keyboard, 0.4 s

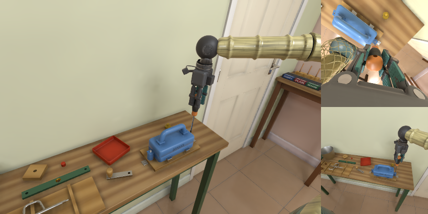R 190 408 713, 0 100 -2, 60 2 80, 32. Base. Camera 1514, 4 53 84, 100 -7 0

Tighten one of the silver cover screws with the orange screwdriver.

> d1 q45 x9
